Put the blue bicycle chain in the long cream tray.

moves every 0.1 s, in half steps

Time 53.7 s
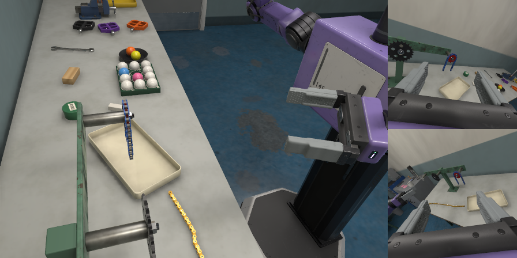C541 R537549446446529421425528561094e577590550 L545567342403507523521481596094e675583300

hold
B505500497
B517500490
B534499481
B548499473
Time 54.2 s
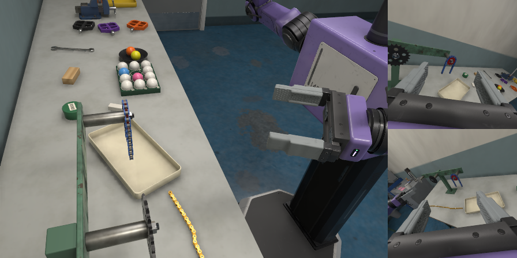C541 R531548447443529423428527563094e574590549 L535567343404507527525481595094e666583297

B555499470
R492502499 B553499471
L501498503 B545499474
B532499481
L510496503 B515500491
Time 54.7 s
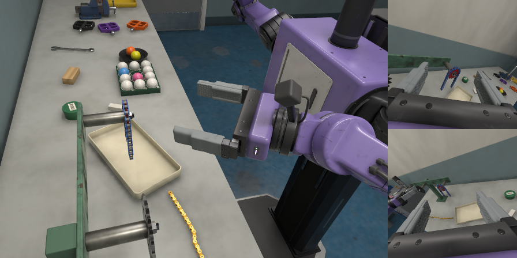C541 R509549448437529428434528569094e563590547 L505568345407507535533481592094e630583287

hold
hold
R508498500
hold
hold
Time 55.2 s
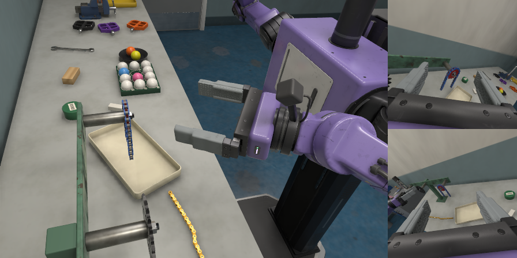C541 R510549448437529428433528569094e562590547 L506568344407507535533481592094e629583287

L498500499
hold
hold
hold
hold
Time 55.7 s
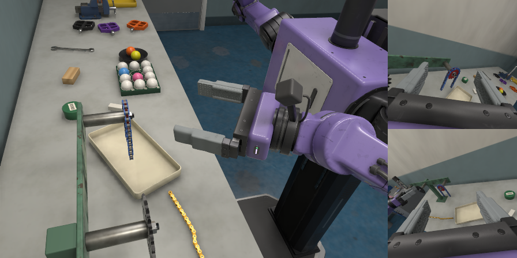C541 R510549448437529428433528569094e562590547 L506567344407507535533481592094e629583287

L479498501491508496494
L459494500484518490486
L439492503477528486500
L435494504474532483492
L438494507472534482500
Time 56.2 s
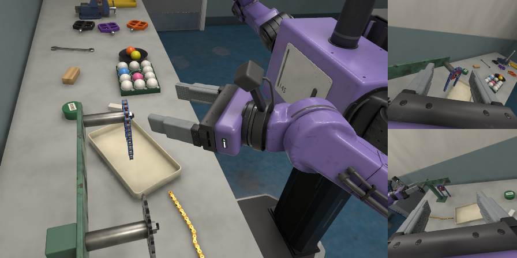C541 R510549448437529428433528569094e563590547 L496567345414521547546489588072e617583284

L444492508470534482492
L450492510471534484500
L453496513471534484492
L459500514471534484500
L463502513470532482493
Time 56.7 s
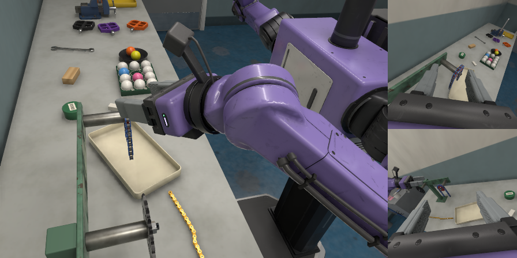C541 R510549448437529428433527569094e562590547 L485566347433543560567500575049e594580285

L469504515470532482500
L475506516472532482493
L480510520472532482500
L484512521472532482500
L490516522470532482500
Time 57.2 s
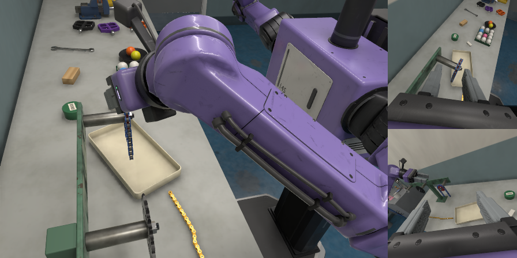C541 R510549448437529428433527569094e562590547 L480568351456564563583503555042e577572293

L493518525469534484500
L501522529472534482500
L505526530472532482500
L509526527473528485500
L510524523476524488500
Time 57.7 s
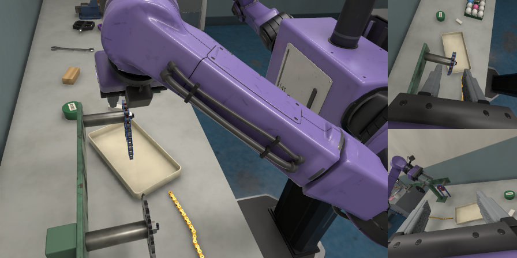C541 R510549448437529428433528569094e562590547 L481573357480581555594501533042e566563303

L508516517486516492500
hold
hold
hold
L493516504500500500495
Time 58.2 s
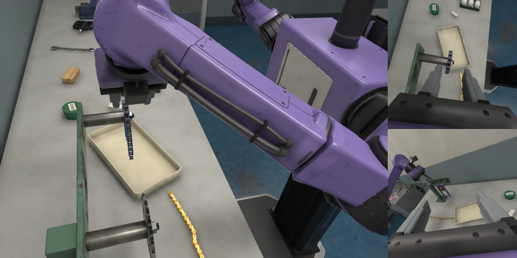C541 R510549448437529428433528569094e562590547 L481574358485584552596500528041e563561305

L487534511500500500489
L483548518
L482550520500500500493
L487544519
L491536518
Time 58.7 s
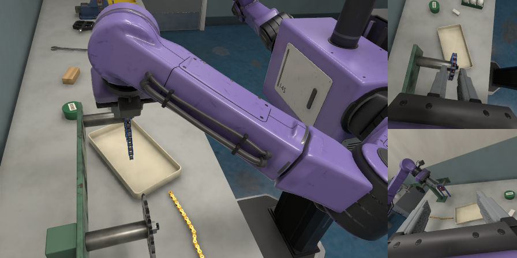C541 R510549448437529428433528569094e562590547 L478584362485584552596500528024e561565306

L496522514
hold
hold
L500500500500500500476
hold
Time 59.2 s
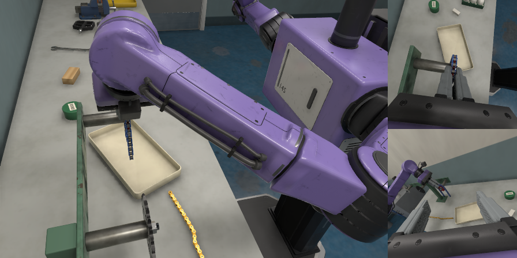C541 R510549448437529428433528569094e562590547 L478586363485584552596500528009e560566306

hold
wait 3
L500474500
L500446500
L500412500
L500382500
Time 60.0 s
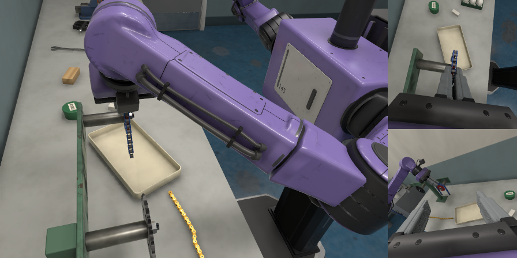C541 R510549448437529428433528569094e562590547 L477579363485584552596499528009e560563308

L502388501
L500388500
L501392498
L502396501
L508416508499498502500
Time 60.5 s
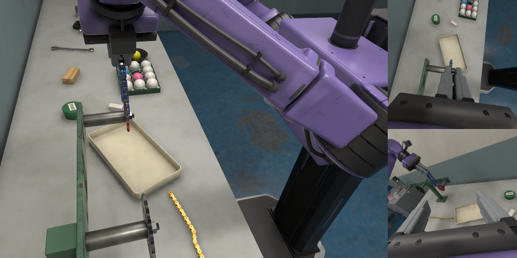C541 R510549448437529428433528569094e562590547 L478555363485584552596499528009e558550319

L516444519498494501500
L534484538498490501500
L549516556496486501500
L560548570497484503500e524538432
L561568574495484505500
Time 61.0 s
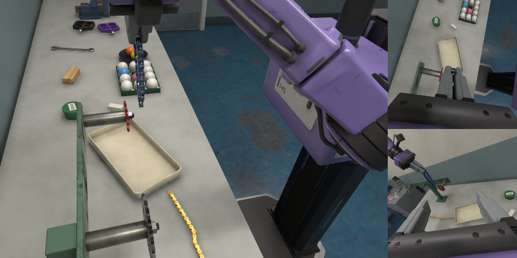C541 R510549448437529428433528569094e562590547 L485552372480585549593502535009e561549316

L554588570496484507500
L544600561494486507500
L532612550494486509500
L520618540494486509500
L508622531491486510500
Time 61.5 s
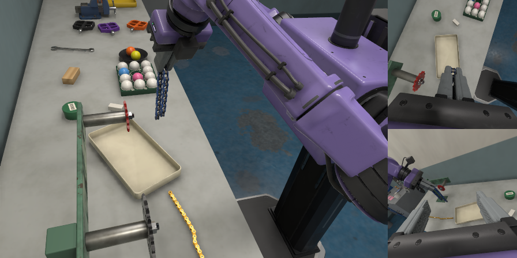C541 R510549448437529428433528569094e563590547 L493574385469586541588510546009e564559306

L500624523491486512500
L492626514491488512500
L487626509490488514500
L486626507488486513500
L488620507488486515500e485538502
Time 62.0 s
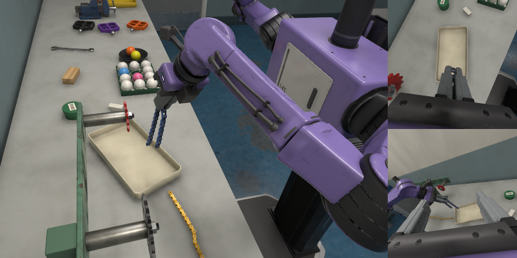C541 R510549448437529428433528569094e563590547 L492601388458585531582521553009e563567303

L494602509488488513500
L497578510491492512500
L500544506
L501520502497498503500
hold
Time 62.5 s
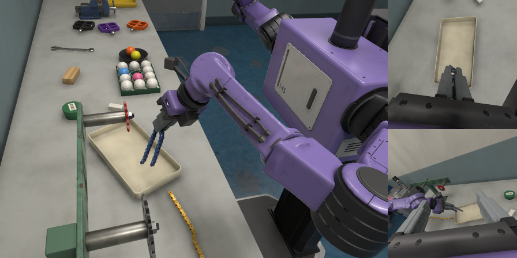C541 R510549448437529428433528569094e562590547 L491617390450583523577531556009e560572304

hold
L500498500
hold
hold
hold
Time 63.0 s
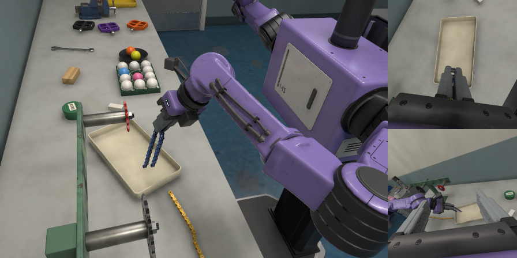C541 R510549448437529428433528569094e562590547 L491617390450583523577531556009e560572304

hold
hold
hold
hold
hold
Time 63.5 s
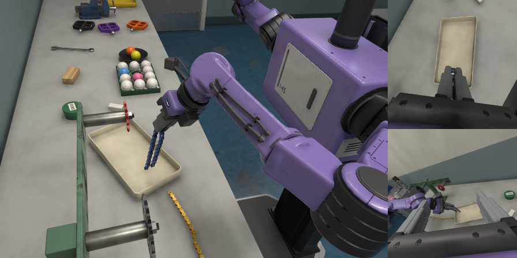C541 R510549448437529428433528569094e562590547 L491617390450583523577531556009e560572304

hold
hold
hold
hold
hold
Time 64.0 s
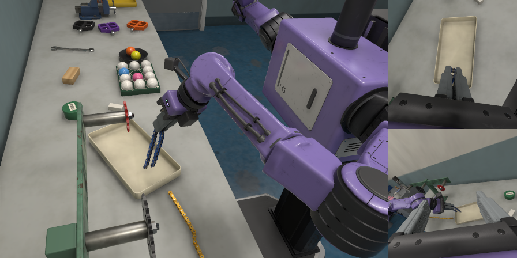C541 R510549448437529428433528569094e562590547 L491617390450583523577531556009e560572304

hold
hold
hold
hold
hold
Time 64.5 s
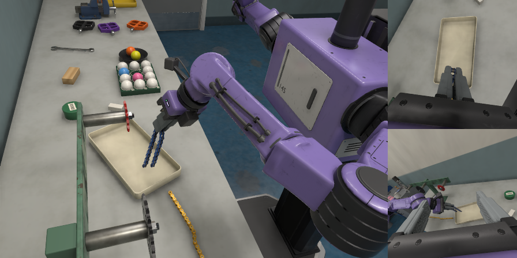C541 R510549448437529428433528569094e562590547 L491617390450583523577531556009e560572304

hold
hold
L491518510495498503500
L482536522491496504500
L474554535486496507500
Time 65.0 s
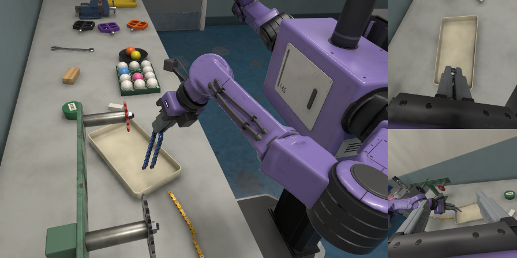C541 R510549448437529428433527569094e562590547 L490619391449583520576533556009e558572306

L470560538485496509500
L465564538485498509500
L462562535485498509500
L460562535485498509500
L458560534485496509500
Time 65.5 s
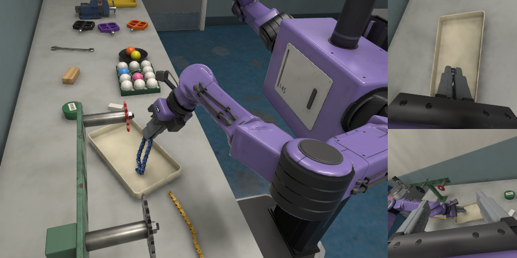C541 R510549448437529428433527569094e562590547 L482633399444582510573543554009e548574319

L455560536485496509500
L452556535487496509500
L450556534487496509500
L448554532487496509500
L451548529487498509500
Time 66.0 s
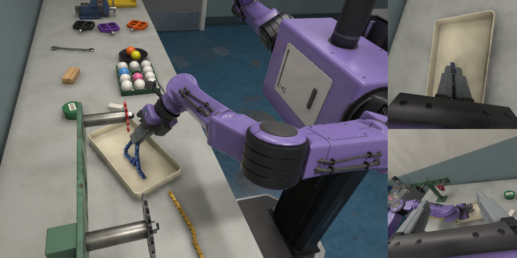C541 R510549448437529428433527569094e562590547 L471646406439579499568553551009e540579334

L459540524490498508521
L474524514
hold
hold
L500500500
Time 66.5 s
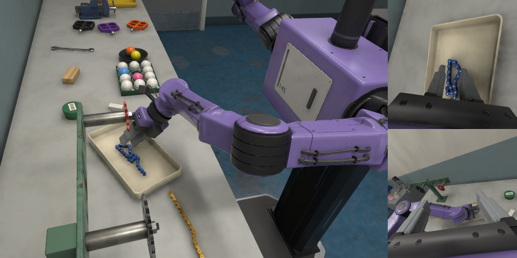C541 R510549448437529428433528569094e562590547 L465651409437577495566557549030e538582342

hold
hold
hold
hold
L516478500
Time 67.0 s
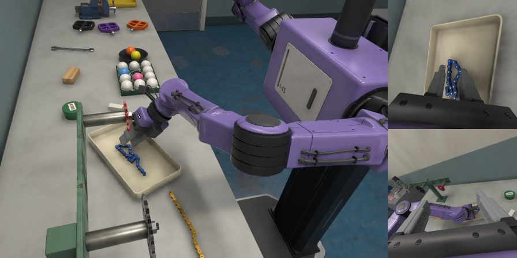C541 R510549448437529428433528569094e562590547 L465651409437577495566557549030e538582342

L534456503499500502516
L552432507e507460481
L559422511500500500528e511450480
L562416514e512446487
L560414516500500500508e512444493
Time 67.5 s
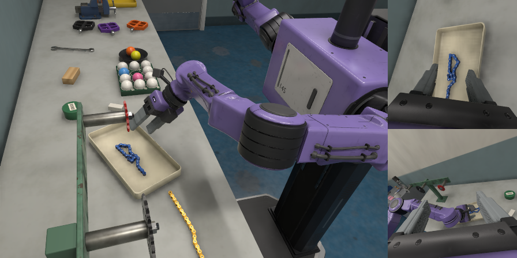C541 R510549448437529428433528569094e562590547 L477636411436577495565557549066e540574338

L554424516498500499500e511450497
L544438514e510458501
L527462509
hold
hold
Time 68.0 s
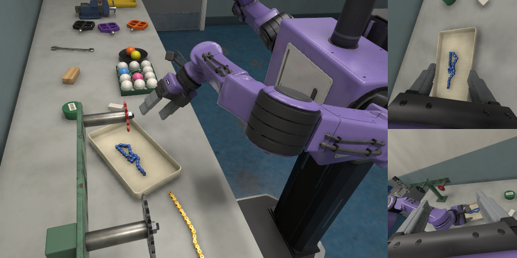C541 R510549448437529428433528569094e562590547 L484626414436577495566558549066e542566338

hold
hold
hold
hold
hold
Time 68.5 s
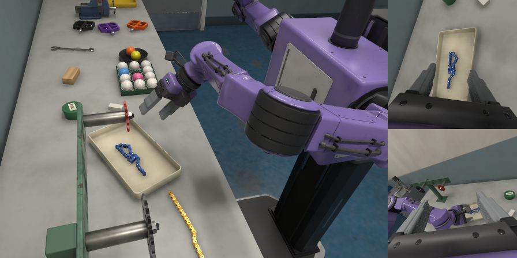C541 R510549448437529428433528569094e562590547 L483626414436577495566558549066e542566338

hold
hold
hold
hold
hold
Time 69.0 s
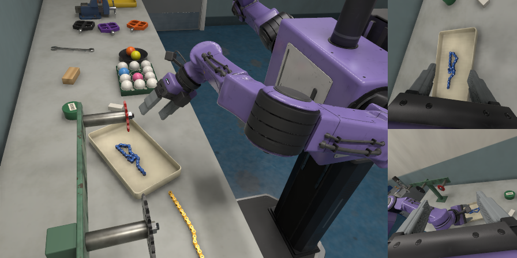C541 R510549448437529428433528569094e562590547 L483626414436577495566558549066e542566338

done
